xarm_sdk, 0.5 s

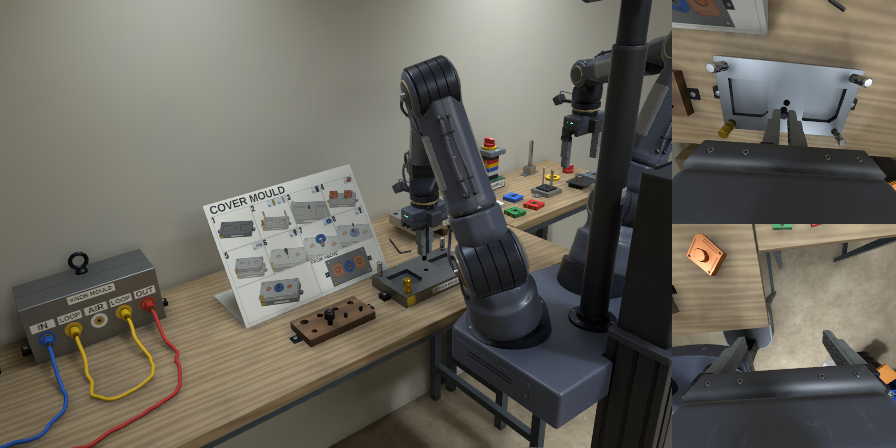R 298 -387 238, 0 0 -100, 0 -100 0, 110. L 378 87 92, 0 0 -100, 1 -100 0, 10. Base. Camera -566 901 732, 78 -47 -41, -54 -84 -7
right.set_servo_cartesian([298.1, -387.3, 237.8, -179.9, 0.1, 0.0])
right.set_gripper_position(850)
left.set_servo_cartesian([377.9, 87.0, 92.4, -179.9, 0.2, 0.6])
left.set_gripper_position(77)
base.move(0.0, 0.0, 0.0)

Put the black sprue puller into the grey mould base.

right.set_servo_cartesian([297.9, -387.0, 238.0, -179.9, 0.1, 0.0])
left.set_servo_cartesian([378.4, 82.1, 68.7, -180.1, 0.0, 0.6])
left.set_gripper_position(0)
base.move(0.0, 0.2, 0.0)
